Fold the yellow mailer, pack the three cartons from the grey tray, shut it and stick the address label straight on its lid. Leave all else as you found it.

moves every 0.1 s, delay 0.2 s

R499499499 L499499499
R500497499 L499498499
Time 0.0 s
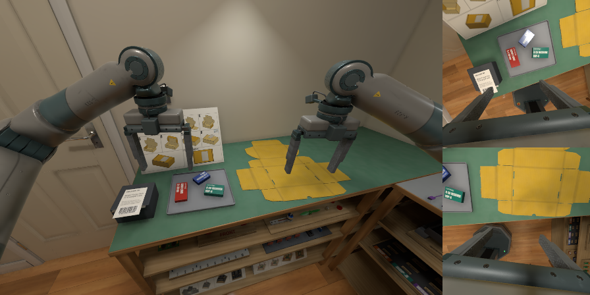C531 R570579342500600500600500502128e638549307 L460574339500600500600500502128e386544323

R500493499e499495501 L499493499e501496501
R500487499e499489501 L500487499e501489501
R499480499e499481501 L500480498e500481501
R499474498e499476501 L500474498e500476500
R499468498e498473502 L499468498e501473500
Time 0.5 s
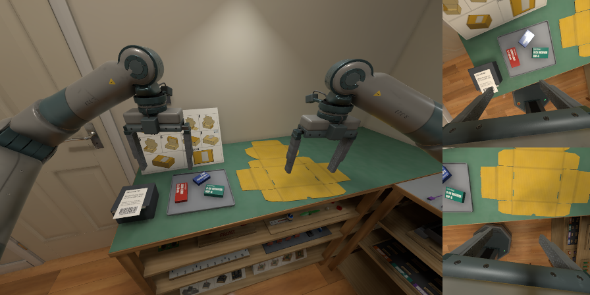C531 R571579342500600500600500502128e638548307 L460574339500600500600500502128e386543323

R499468499e498474502 L499469499e502474501
R499470499e498474502 L499471499e501475501
R499473499e499474501 L500473499e501475501
R500473499e499475501 L500473499e501475501
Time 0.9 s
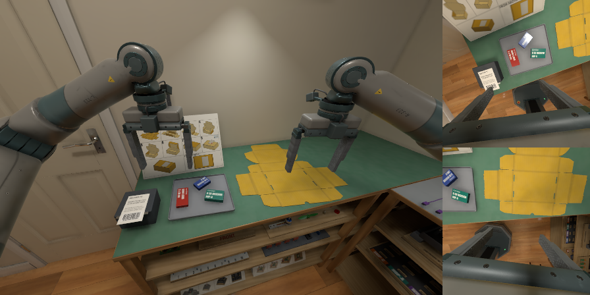C531 R570577342500600500600500502128e637547308 L460572339500600500600500502128e386542323

R500472499e499475501 L500473499e501475501
R500473499e499475501 L500474499e500475500
R499475498e499477501 L499475499e500477500
R499478498e499479501 L499477498e500479500
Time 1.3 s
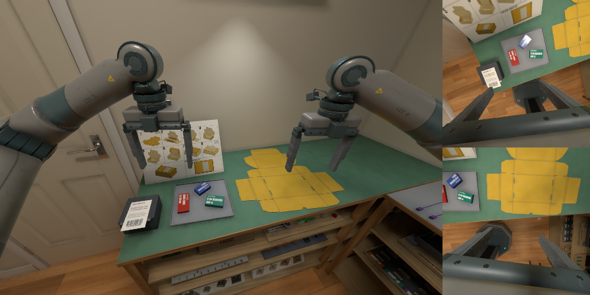C531 R571577342500600500600500502128e637547308 L460572339500600500600500502128e386542323

R499478499e499480502 L499478498e500481501
R499476499e499478502 L499476498e500478501
R499473499e499474502 L500473499e500475501
R499470498e499472501 L500470499e501473501
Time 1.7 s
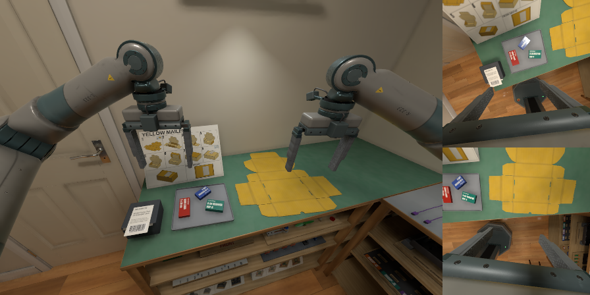C531 R571577342500600500600500502128e637547308 L460572339500600500600500502128e386542323

R500470498e499473501 L500471499e501474501
R500472499e499474501 L499472498e501475501
R500473499e499474501 L499473499e500475500
R499475499e499476501 L499476499e500477500
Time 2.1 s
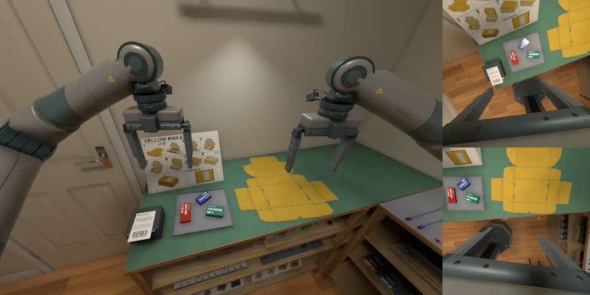C531 R571577342500600500600500502128e638547307 L460572339500600500600500502128e386542323

R499479499e499479501 L499480499e500480500
R499486499e500485501 L499486498e499486501
hold
hold
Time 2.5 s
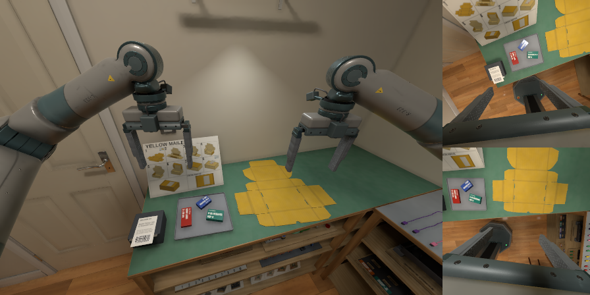C531 R570577342500600500600500502128e638548307 L460572339500600500600500502128e386542323

hold
hold
hold
R499498498
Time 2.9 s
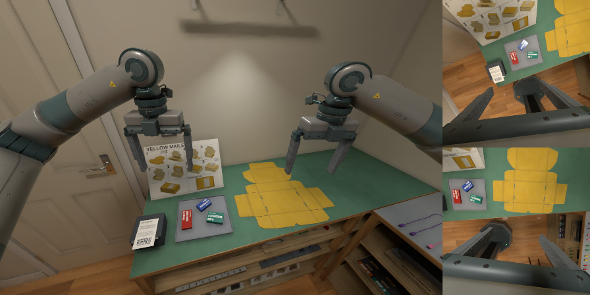C531 R571580342500600500600500502128e638550307 L460574339500600500600500502128e386545323

hold
B501497500
L500499499 B503489502
B505480503
B507470504
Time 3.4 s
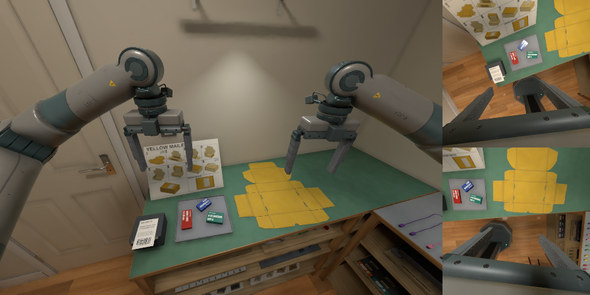C531 R571579342500600500600500502128e639550308 L460574339500600500600500502128e387544323

B509462505
B511454507
B513447508
B515441509
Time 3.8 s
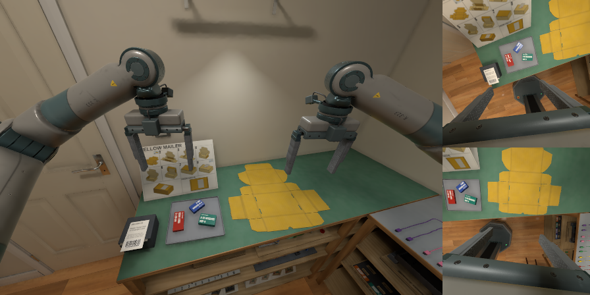C531 R571580342500600500600500502128e639550307 L460574339500600500600500502128e387544323

B516437509
B517434509
B517431510
B518430510
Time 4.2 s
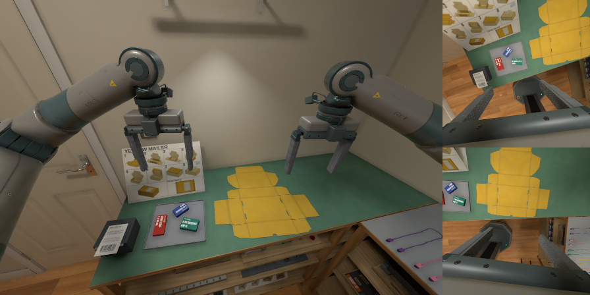C531 R571580342500600500600500502128e638550307 L460574339500600500600500502128e386544323

B517430510
B517432510
B516435510
B515439509
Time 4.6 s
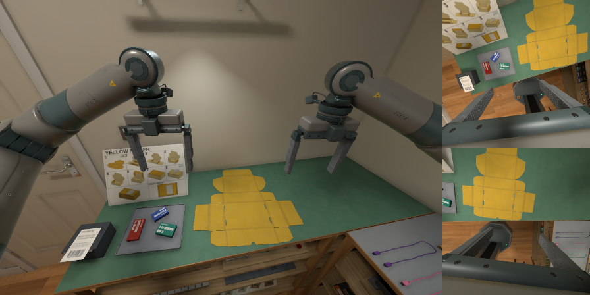C531 R570580342500600500600500502128e637550307 L460574339500600500600500502128e386544323

B514445508
B512451507
B510458506
B508466505
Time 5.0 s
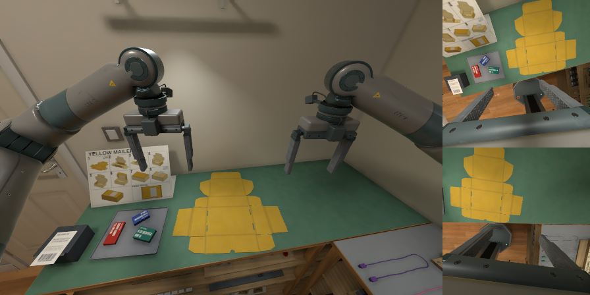C531 R570580342500600500600500502128e637550307 L460574339500600500600500502128e385544322

B507475503
B504484502
hold
hold
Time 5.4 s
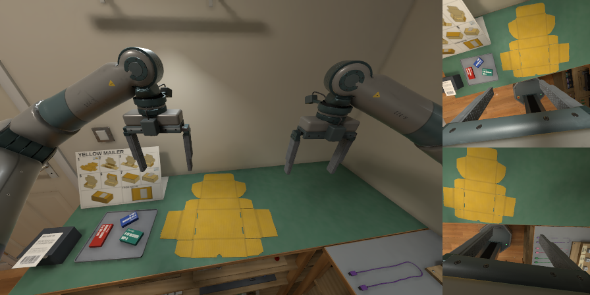C531 R570580342500600500600500502128e636549307 L459574339500600500600500502128e384544322

hold
R481519493502509500493e501493498 L508521504499500500500e503500502 B500499500
R467541488504518500485e498487500 L519543511497500500500e504497502
R455559483505526501500e491492508 L527560516495500500500e506493502
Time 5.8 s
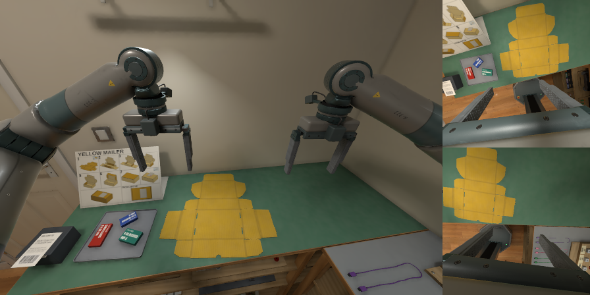C531 R569580342500600501600500500123e639549307 L461575340500600500600500502128e387544323

R450562482506530502493e483505518 L526564517495500500500e510496505
R447562481507532503500e476517525 L523565516496500499500e515509510
R446562482507532504492e470525530 L522565515496500499500
R447562482507533505500 L523566515496500499500
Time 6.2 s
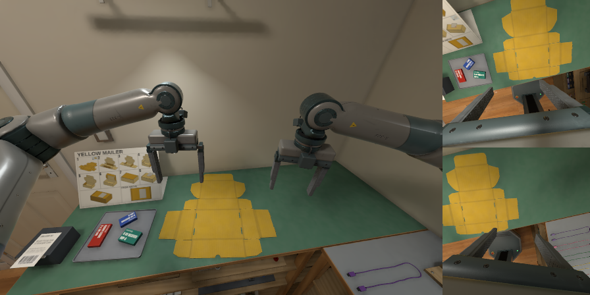C531 R553601337501600507595501468106e633549312 L469597345499600493600501502128e389543324

R448563482507533505492 L524566515496500499500
R449564482507533506500 L524567515497500499500
R449564481507533507493 L523567515497500499500
R450564481507533507500 L523567514497500499500
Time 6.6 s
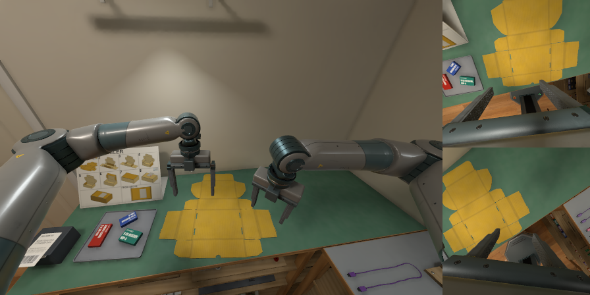C531 R536623331501599516575510435090e620560323 L477619351500599488600501502128e397556330

R452565480507533508493 L521567514497500499500
R455566480507533509500 L521567513497500499500
R458567479508534510495e450572503 L519567512e529538505
R463564480508533510500 L517563510498500500500
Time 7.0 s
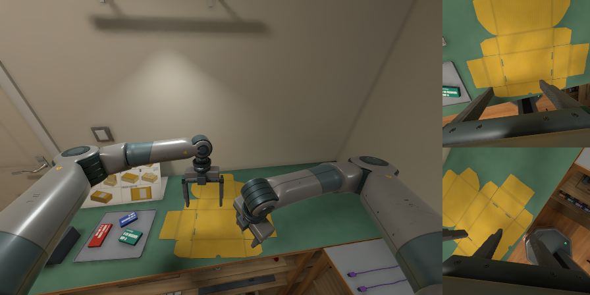C531 R520645325500597523543521412076e601580331 L484642356500599483600500502128e407570333

R468557481507530509500e463559493 L514557509498500500500
R478542486505522507500e474542492 L510542506
R486526491503514505500e485524494 L506527503
R494512496 L503512501
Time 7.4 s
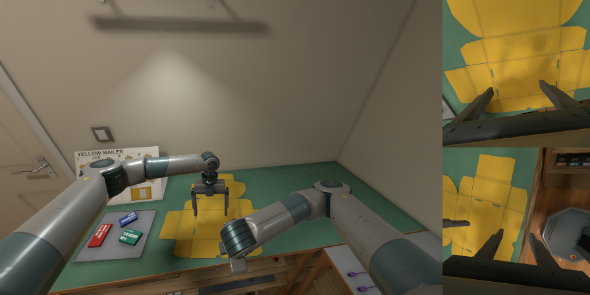C531 R509665319500595531508530405071e587601329 L489662359500598479600500502128e415581333

R498504498501502501503
hold
R500499499500500500496
hold
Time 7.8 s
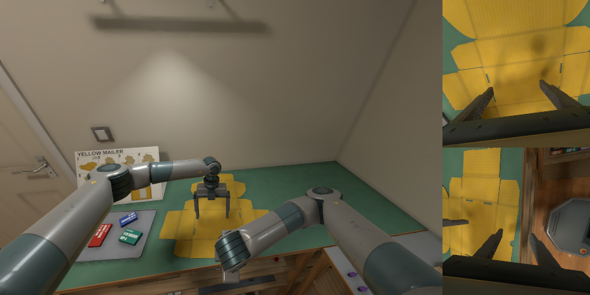C531 R507668319500595532502532405074e585604329 L490665360500598480600500502128e416583334

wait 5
R500499498 L499498499
hold
hold
hold
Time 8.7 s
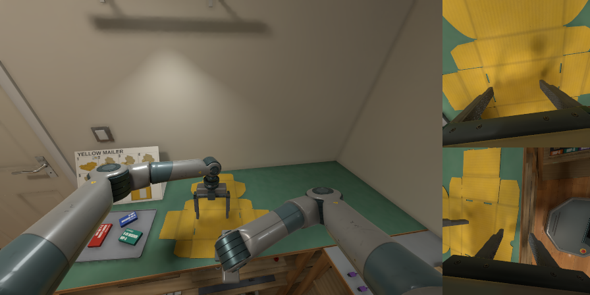C531 R507668318500595532502532405070e585604329 L490665360500598480600500502128e416583333

L499510501499501500500
L498521503
L498528503
L498525501
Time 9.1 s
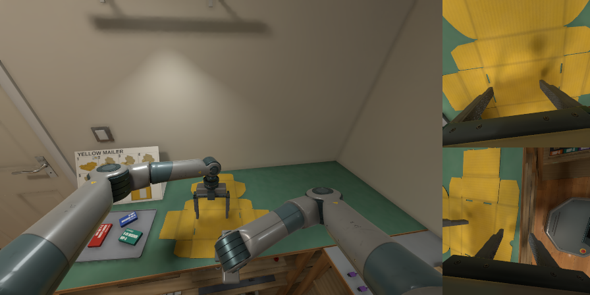C531 R507668318500595532502532405070e585604329 L490668360500598479600500501128e417585333

L500516493
L501512485
L502512478
L503512473
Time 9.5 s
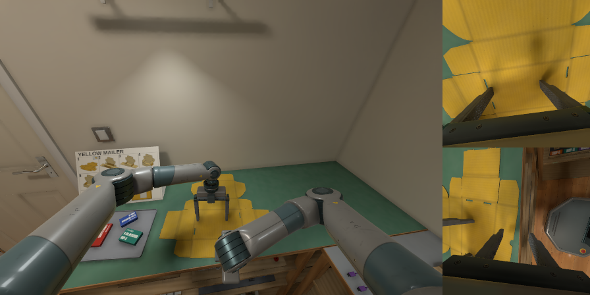C531 R507668319500595532502532405070e585605329 L490672361500598480600500501128e418587334

L503512470
L502512470
L502511474
L501511482
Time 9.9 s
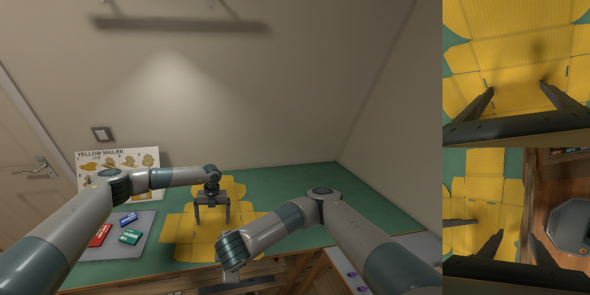C531 R507669319500595532502532405070e585604329 L491672355500598482600500501128e415587332

L500511490496500500500
L499511495
L499511496
R500499500
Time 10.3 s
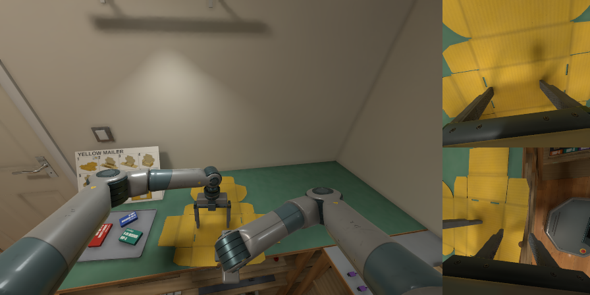C531 R507668319500595532502532405070e585604329 L491672353500598481600500501128e415588332

hold
hold
R499509506501500500500 L499511497
R498517511 L500511498
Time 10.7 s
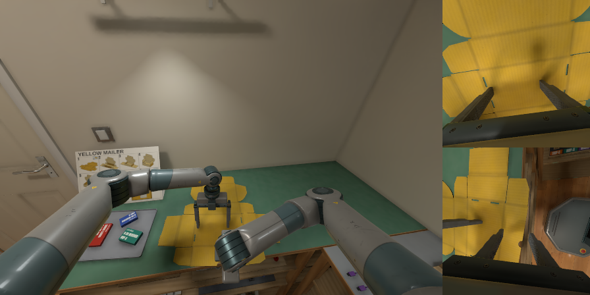C531 R507668319500595532502532405070e585604330 L491672353500598480600500501128e415588333

R499516515501499500500
R499507515
R500497512
R499491508
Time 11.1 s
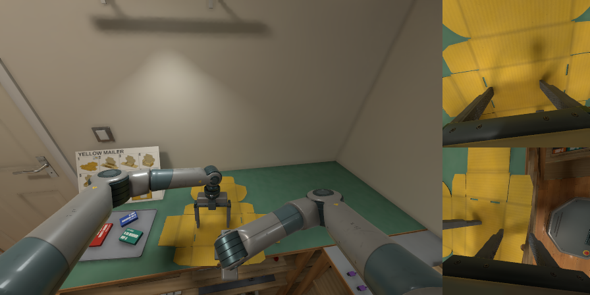C531 R507673323500594533502533406070e586605329 L491672353500598479600500501128e416588333

R499485507
R499480508
R499477511
R500475514501501501489
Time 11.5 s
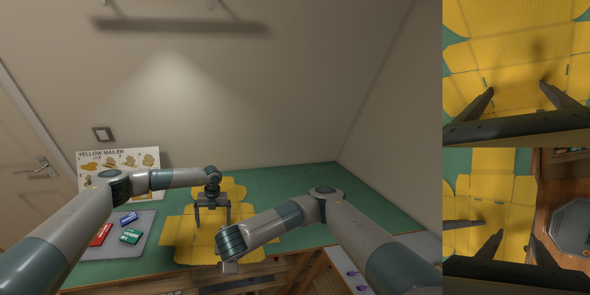C531 R506669325500595532503532405071e587603331 L491672354500598479600500501128e415588333

R503475517500501502500
R507476521498501505484 L500512496
R514482525493500508500
R521487528489499511485
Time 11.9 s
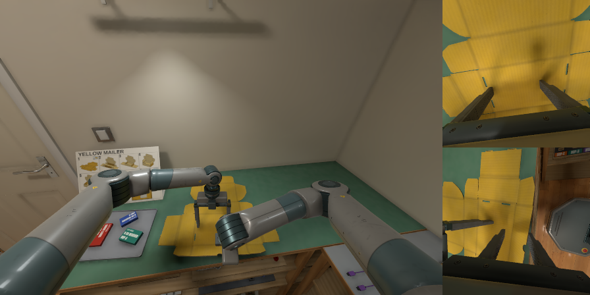C531 R507661329498595530502530405047e590597332 L491672354500598480600500502128e416588333

R525495528487499514500
R526502527486498516494
R524508527487498515500
R521513527488498512497
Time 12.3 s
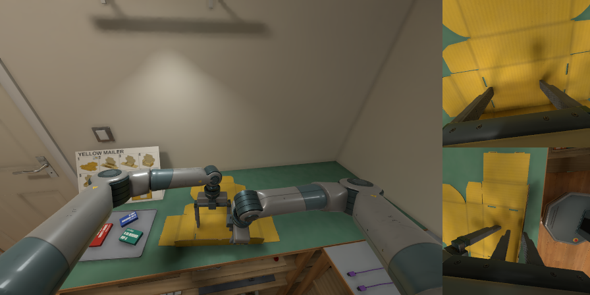C531 R514659337484597516500516401027e609592325 L491672354500598480600500502128e416588333

R516517525490498508500
R511519522492498504500
R506514514
R503507507498499500503
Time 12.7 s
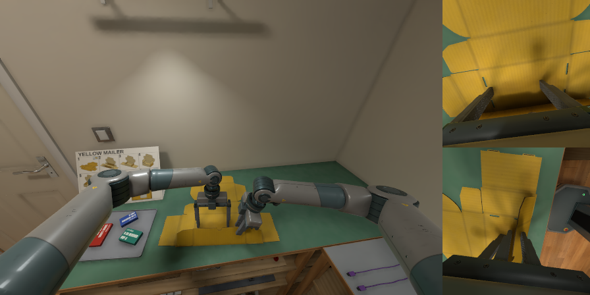C531 R519664345472596502502502400025e619593319 L491672354500598480600500502128e415588333

R506495500500500500500
R510483494501500500508e513487496
R515467493
R517458497500502500507 L500512496500501500500
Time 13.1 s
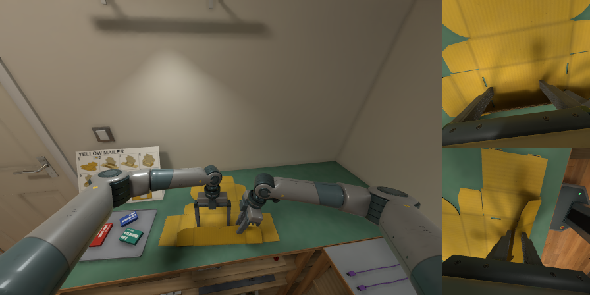C531 R521663346471596499502500400037e620592318 L491672354500598480600500502128e416588333

R518469513497514498500 L499512497505501500500
R517488528492528496508 L499513497511501500500
R515504538489538494500 L499513498515501500500
R513510542489542493508 L499513498516501500500
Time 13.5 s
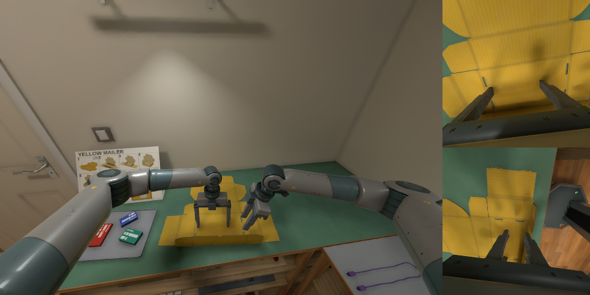C531 R527652348472596500489497401052e624585318 L491672354500599486600500502128e414587333

R511510542490543493500 L499512498517501500500
R511511542491543493505 L499511498518501500500
R511512541492543493500e480501513 L499510497518501500500
R510515540493543493505e478502513 L499510497518501500500
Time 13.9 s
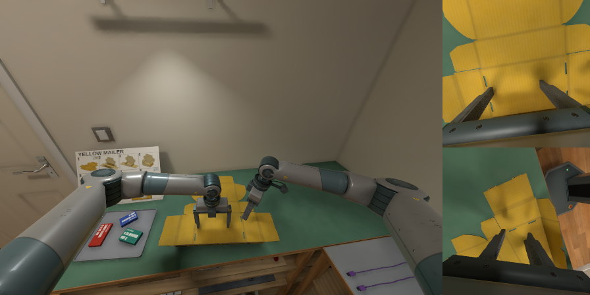C531 R531656363480598499442487420065e618586321 L491672354500600507600500502128e410586332

R509518535494543493500e478504512 L499510497513501500500
R508520530495543493503
R506522522496541494500
R505522515497537494500
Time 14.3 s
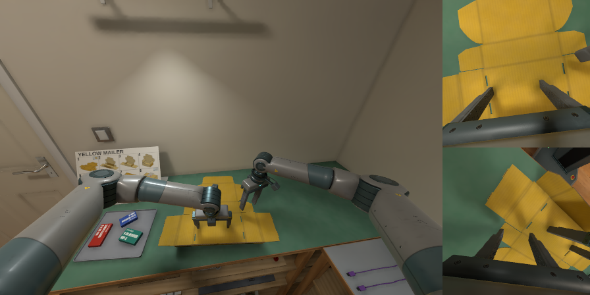C531 R535662375487599499409488460073e611587325 L491672353500597525600500502128e409587331

R503518508498527495500
R502511504499517497500
R501505502500508498500
R500501501501504499504
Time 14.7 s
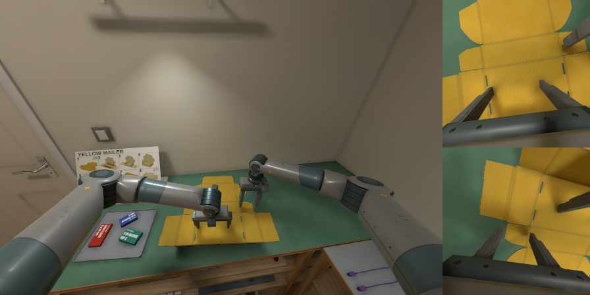C531 R536668379492600499400492495073e607590327 L491672353500597525600500502128e409587331

R499500500501501500500
R499500500501500500497
hold
hold
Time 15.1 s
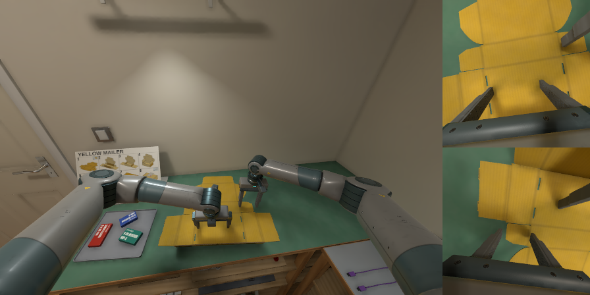C531 R536668379493600500400493498074e607591326 L491672353500597525600500502128e409587331

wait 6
R498507504499499501500
R496514507
R495515507
R495511504500499500500
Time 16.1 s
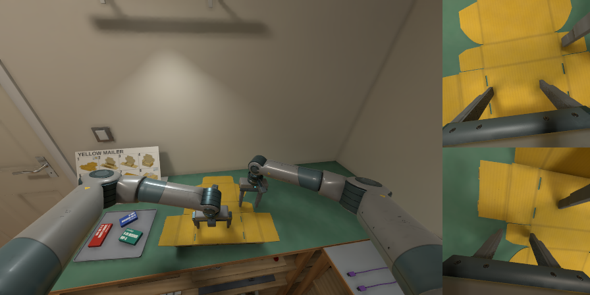C531 R536670380492600500400492497074e606592327 L491672353500597525600500502128e409587331

R494505501
R492504501
R490504500
R489502500500499503495
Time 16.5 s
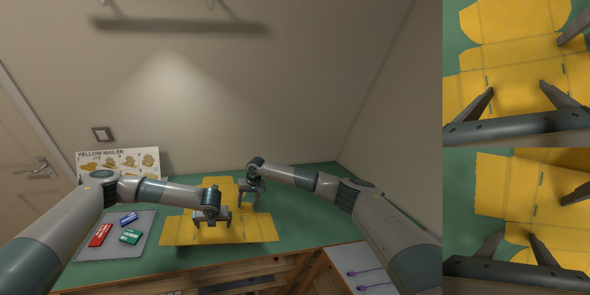C531 R535672381493600499400493497075e603593328 L491672354499597525600500502128e409587332

R491497500500499511500
R494490499499499520500
R494483499497498531500
R495478499495497535500
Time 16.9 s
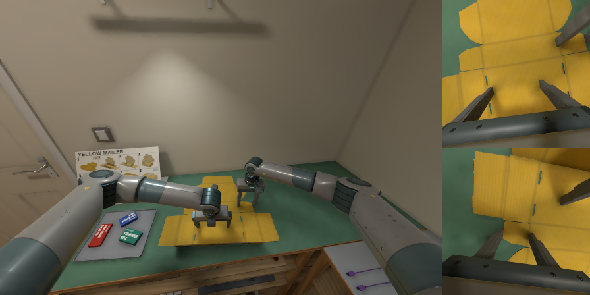C531 R534672382490599499401490497072e606593326 L491672354499597525600500502128e409587331

R495481499496498528500
R494488499498499517500
hold
hold
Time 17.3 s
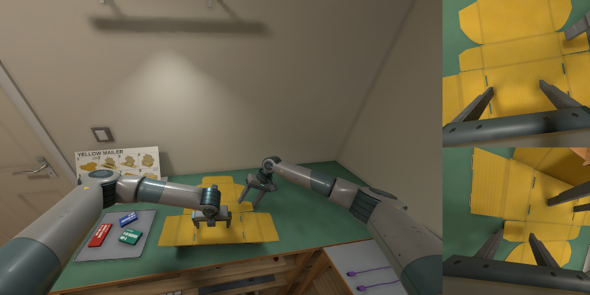C531 R534666381458591494409458497071e615597319 L490672353499597524600500502128e408587331

hold
hold
R493489498498496513500
R492481497495493524493
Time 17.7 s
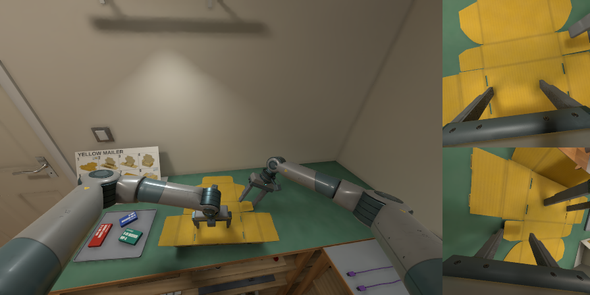C531 R534666381456590494410456497071e615597319 L491672353499597524600500502128e408587331

R491481497494490528500
R487489496494489524478
R483505497497489518500
R479519496501488515470
